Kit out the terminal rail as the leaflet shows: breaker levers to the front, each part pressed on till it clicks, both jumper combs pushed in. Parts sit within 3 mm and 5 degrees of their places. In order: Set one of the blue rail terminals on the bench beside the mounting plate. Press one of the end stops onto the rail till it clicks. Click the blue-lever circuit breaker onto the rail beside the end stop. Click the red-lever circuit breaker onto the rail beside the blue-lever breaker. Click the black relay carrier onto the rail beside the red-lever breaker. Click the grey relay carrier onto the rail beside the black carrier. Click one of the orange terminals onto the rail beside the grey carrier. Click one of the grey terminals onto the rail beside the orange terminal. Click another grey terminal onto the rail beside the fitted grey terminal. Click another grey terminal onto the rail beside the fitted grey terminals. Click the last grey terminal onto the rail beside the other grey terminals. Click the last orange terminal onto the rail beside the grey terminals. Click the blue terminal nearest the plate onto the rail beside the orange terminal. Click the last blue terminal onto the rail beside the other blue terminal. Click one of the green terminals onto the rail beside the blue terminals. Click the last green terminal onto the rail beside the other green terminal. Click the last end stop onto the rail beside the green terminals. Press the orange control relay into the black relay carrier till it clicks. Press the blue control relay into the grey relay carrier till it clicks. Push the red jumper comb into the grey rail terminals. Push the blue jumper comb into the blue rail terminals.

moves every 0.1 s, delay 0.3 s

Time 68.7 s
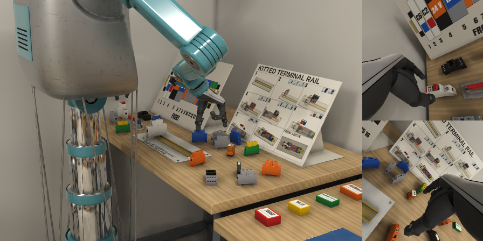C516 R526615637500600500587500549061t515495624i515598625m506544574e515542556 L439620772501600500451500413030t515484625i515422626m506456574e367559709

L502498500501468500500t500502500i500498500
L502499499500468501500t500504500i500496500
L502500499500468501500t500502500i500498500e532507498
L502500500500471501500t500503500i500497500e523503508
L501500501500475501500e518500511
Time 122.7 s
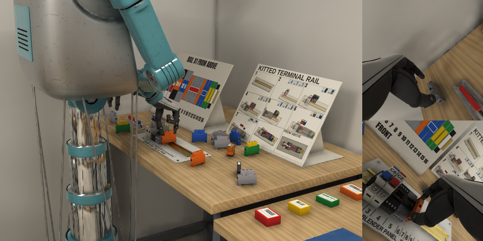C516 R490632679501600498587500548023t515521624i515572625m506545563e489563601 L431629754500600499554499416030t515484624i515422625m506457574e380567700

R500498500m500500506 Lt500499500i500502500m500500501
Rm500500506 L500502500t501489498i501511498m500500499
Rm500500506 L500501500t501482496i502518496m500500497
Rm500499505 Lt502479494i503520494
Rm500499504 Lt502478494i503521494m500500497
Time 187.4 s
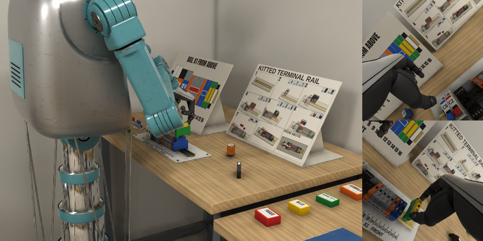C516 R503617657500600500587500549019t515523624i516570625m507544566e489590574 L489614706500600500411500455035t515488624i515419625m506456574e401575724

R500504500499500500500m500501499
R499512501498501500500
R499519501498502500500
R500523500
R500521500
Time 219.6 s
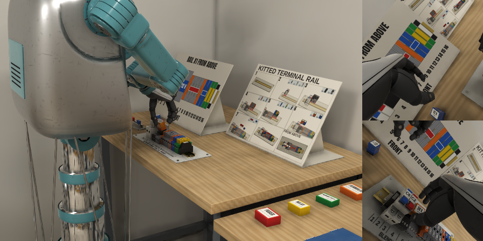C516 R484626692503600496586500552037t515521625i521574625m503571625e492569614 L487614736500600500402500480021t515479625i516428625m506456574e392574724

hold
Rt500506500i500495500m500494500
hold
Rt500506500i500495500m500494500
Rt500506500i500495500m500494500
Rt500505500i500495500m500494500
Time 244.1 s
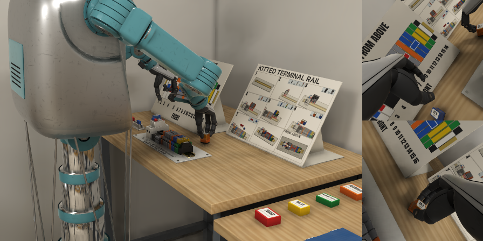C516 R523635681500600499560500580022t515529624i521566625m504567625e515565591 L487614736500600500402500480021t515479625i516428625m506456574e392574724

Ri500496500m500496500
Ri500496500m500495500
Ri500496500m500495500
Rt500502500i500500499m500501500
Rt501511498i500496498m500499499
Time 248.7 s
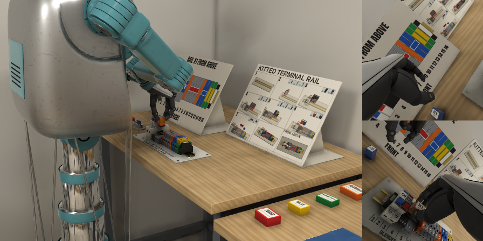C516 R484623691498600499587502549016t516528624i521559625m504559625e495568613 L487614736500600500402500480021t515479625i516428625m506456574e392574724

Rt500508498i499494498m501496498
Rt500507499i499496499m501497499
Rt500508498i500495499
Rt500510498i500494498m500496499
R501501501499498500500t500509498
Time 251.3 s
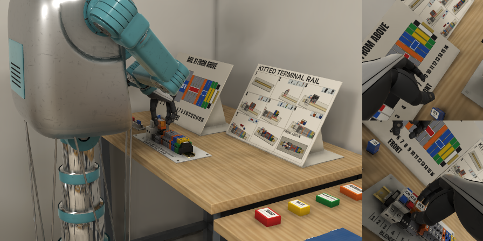C516 R484626691500600496586502551031t515522625i521568626m504568626e493569614 L487614736500600500402500480021t515479625i516428625m506456574e392574724

Rt500501500
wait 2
R499493499502501501500
R499487498504502501500t500502500i500499500m500499500
R500486498504502501500t500506499i500496499m500498499
R499489499503501501500t500502500i500498500m500498500
R500494499
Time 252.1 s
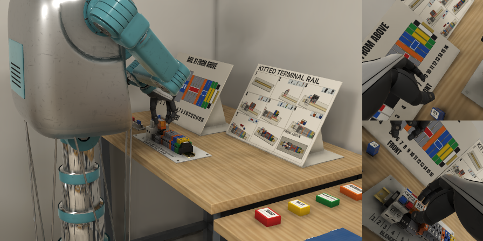C516 R484623691499600500587501550028t515525625i521568626m504569626e494569613 L487614736500600500402500480021t515479625i516428625m506456574e392574724

hold
hold
Rt500503500i500497500m500497500
Rt500505500i500494500m500494500
Rt500505500
Rt500505500i500494500m500494500
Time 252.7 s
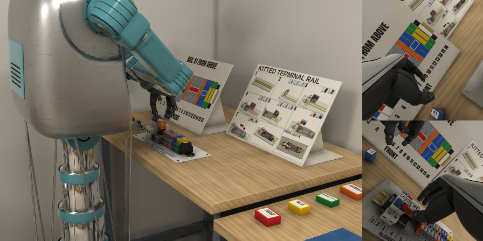C516 R484621691498600501587501549024t515527625i521566626m504567626e496569612 L487614736500600500402500480021t515479625i516428625m506456574e392574724

Rt500505500i500494500m500494500
Rt500505500i500494500m500494500
Rt500505500i500494500m500494500
Rt500505500i500493500m500494500
Rt500505500m500495500
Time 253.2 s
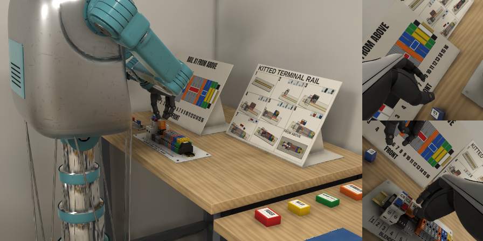C516 R484621691498600501587501549008t515535625i521557626m504557626e496569612 L487614736500600500402500480021t515479625i516428625m506456574e392574724

Rt500505499
Rt500505499i500496499m500497499
Rt501510497i499493497m500496498
Rt501510497
Rt500503499i499497499m500499500
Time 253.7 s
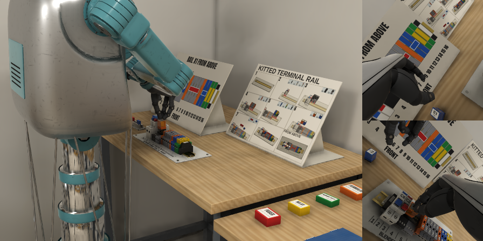C516 R484621691498600501587501549000t515541624i521551626m504550625e496569612 L487614736500600500402500480021t515479625i516428625m506456574e392574724

Ri500497499
hold
Ri500497499
Ri500498499m500500499
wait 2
R500503500i499497499
R500506500t501504499i499496499
R499507500
R499507500
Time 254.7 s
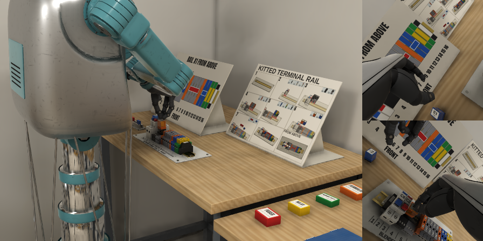C516 R484621691498600501587501549000t515541624i522551626m504550625e495569612 L487614736500600500402500480021t515479625i516428625m506456574e392574724

R500508499500499500500t501506498i500495498m500499500
R501510499500498500500t502513495i499491496m500497499
R501512498499497500500t503518492i499487494m501495498
R501513497t503520492i498486494
R501514497498499500500t503520492
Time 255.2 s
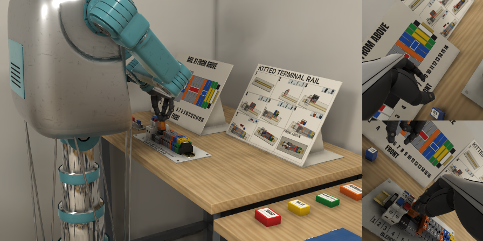C516 R484623691499600502587500550000t515542624i521550626m504549624e495570611 L487613735500600500402500480021t515479625i516428625m506456574e392574724

R501515497
R502515496
R501516495t504516494i502488495m500496498
R501517496
R501517496
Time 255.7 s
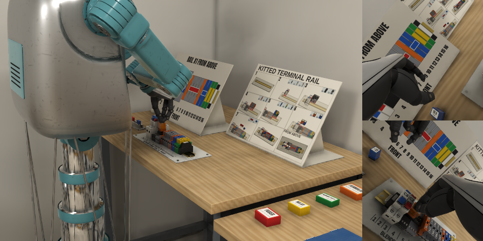C516 R484624691499600502585500553000t513543624i517550625m505549624e495570611 L487613735500600500402500480021t515479625i516428625m506456574e392574724

Ri501488495
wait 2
Lt500504500i500495501m500500503
Lt500514501i500484502m499497520
Lt500522501i504473500m498475542
Lt500529498i505474498m498452545
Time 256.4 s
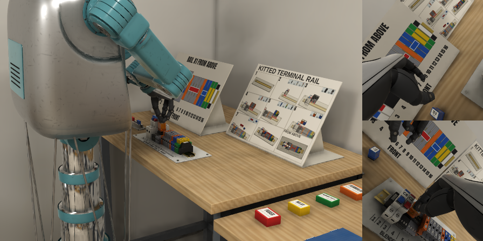C516 R484624691499600503585500552000t514543624i520550625m504548624e495570611 L487613735500600500402500480022t515479625i516427625m506456575e392574724

Li505484498m499442531
Lt500513497i503492498m500458511
Rt502515493i500489495 Li501496499m500479501
Rt501514492i501490495m500497498 Lm500492499
Rt502514493 Lt500501500
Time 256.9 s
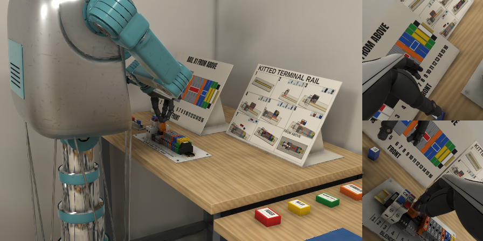C516 R484624691499600503585500552000t514543624i520550625m504548624e495570611 L487613735500600500402500480096t515510623i521397625m504401626e392574724

R500513498t503518492i499489495m500496498 L500501502500502500500t500489501i500510501m500506500
R499505498 L498500504500508500500t500483501i500515501m500513500
R499500499 L494501506500515500500t500484501i500515501m500513500
R499498501i496491496 L490501509500523500500t500487500i500512500m500512500
R499493501 L488502510499529500500t500487500i500512500m500512500
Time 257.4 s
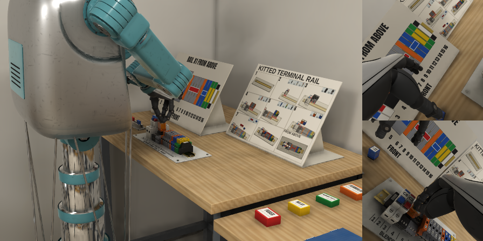C516 R484624691499600501585500552000t514545622i524547624m504548624e495570611 L486613736500600500401500485086t515503624i521403625m504400625e391573725

R501484500t503515494i495490495m501495497e507492502 L487503511499532500500t500487500i500512500m500512500
R507477496500497500500t503515494i496489495 L487505512500533500500t500488500i500512500m500512500
R520473489500491500500i497488495 L487509512500533500500t500497500i500505500m500512500
R532474481499486500500i499487494 L489513510500529500500t500498500i500505500m500505500
R541480476499482500500t503509496i499491496m500497498 L492517506500523500500t500498500m500505500
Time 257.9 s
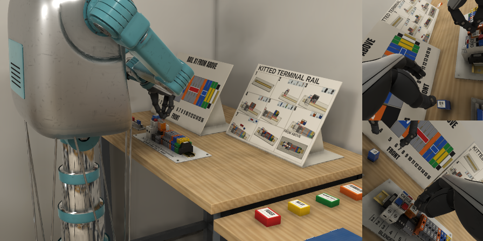C516 R486616690499600501583501556000t513546622i521550625m504549625e498568611 L479615742500600500410500543045t515482624i521424625m504421625e391565732

R546488473500480500500t501500499i499497499m499500500e543483454 L494518504500516500500
R547494472500479500500t500497500i498501500m499501500 L497515502500508500500t500499500i500502500m500501500
R547499473500479500500m500501501 L499510501t501493499i500506499m500503499
R546503474500480500500t501498500i500499500 L499505501t500499500i500501500m499500500
R540507477500482500500i500499500 Li500499500m500500501
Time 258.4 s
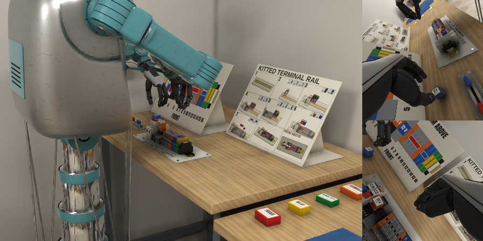C516 R506608677499600500562501579000t513545622i522550625m503550625e520560590 L476623745500600499427500568038t515480624i521427625m504427625e399566732

R530510482500486499500 Lm500499501
R520511488500491499500
R510510494500496500500
R504508498i500501500m500499500
Rt501501500
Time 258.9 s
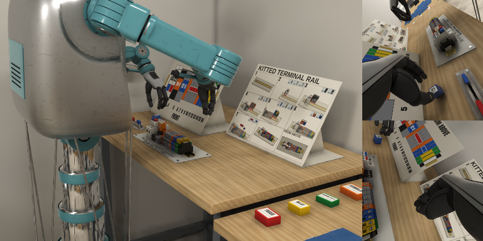C516 R526612666500600500536500593000t513542622i522549625m504551626e527554572 L475624745500600500427500568037t515479624i521427625m504427626e399566731

Rm500499499
hold
Rt501501499
R500501500500499500500i501502501 L500503500500501500500t500496500i500504500m500504500
Rm500499500 L500508499500503500500t500495499i500503499m500502499
Rt501500500 L501514499500504500500t500499500i500501500m500502500
L500518500500504500500t500497500i500502500m500502500
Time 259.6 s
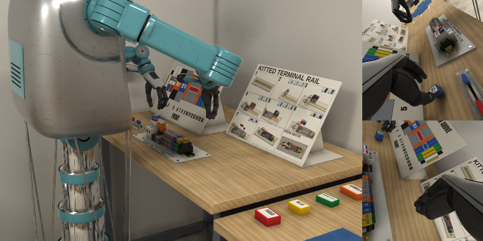C516 R526614666500600500535500594000t513542622i522548625m504550625e527555571 L475625745500600500427500568036t515479624i521428625m504428626e399567731

L500519500t501491498i500506499m500504499
Rt500501500 L500517499t500501500i500499500m500501500
L500512500t500496499i500503499m500502499
L500507500t499503502i500499501m500501501
L500503500t500499501i500503501m500504500
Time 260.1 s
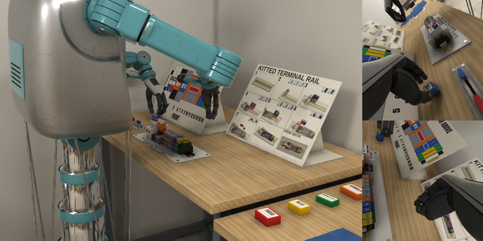C516 R526614666500600500535500594000t513542622i523550626m504550625e527555571 L476633745500600500431500572023t516471623i521434624m504432625e403569729

Lt500498501
Rt500501500i499499499 Lt500495500i500504500m500505500
Lt500495500i500506500m500505500
Lt500495500i500506500
Rt500502500 Lt500497499i500502499m500501499
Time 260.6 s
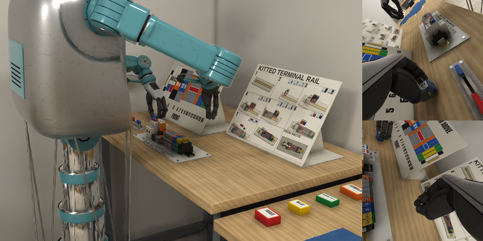C516 R526614666500600500535500594000t513542622i523550626m504550625e527555571 L476635745500600500431500572022t515472624i521434626m504435625e404570729

Lt501489497i500505498m500502499
Lt501481494i500510496m500505498
Lt502479492i499513495m500507497
hold
Lt502480493i499514495m500508497
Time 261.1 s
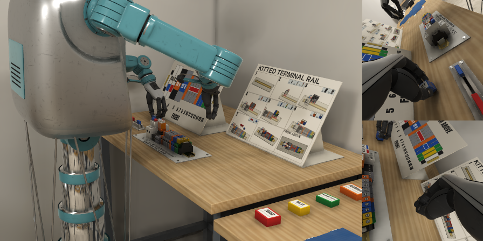C516 R526614666500600500535500594000t512542623i522548625m504550626e527555571 L476635745500600500431500572016t516469624i521437625m504437625e404570729

hold
L500495500
Rt500501499i501502500 L500485499
L501473494500496500500
L504463483500489500500
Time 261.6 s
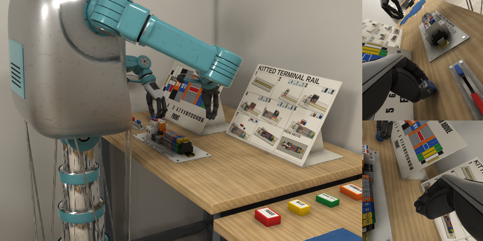C516 R526614666500600500535500594000t512542623i522548625m504550626e527555571 L476635745500600500431500572015t516468624i521437625m504438625e404570729

L506460472500482500500
L507467463500477500500
L509475457500474500500
L510481454499473500500e485508491
L510486453499472499500e494516485
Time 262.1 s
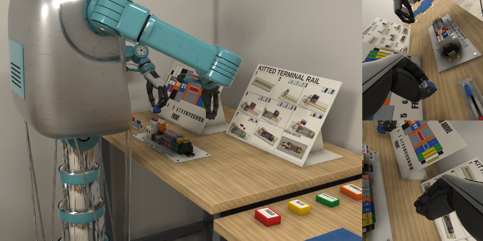C516 R526614666500600500535500594000t512541622i522548625m504550625e527555571 L478617734499600501415499553015t516468624i521437625m504438625e391566731

L510490453499471499500e502524479
L510494454499471500500e510530472
L510497455500471500500e518535464
L510499455500472500500
R500500500 L509502455500472500500
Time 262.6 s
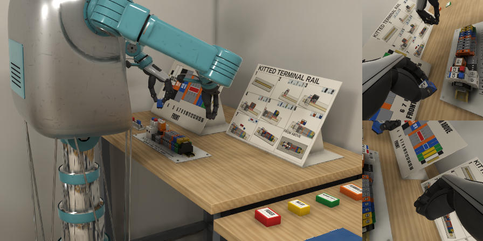C516 R526614666500600500535500594000t512541622i522548625m504550625e527555571 L482610711500600500400500509015t516468624i521437625m504438625e389576721

L508505460500474499500
L507507469501480499500
L505508479501487500500
Rt500502500 L503509488500492500500
L501507495
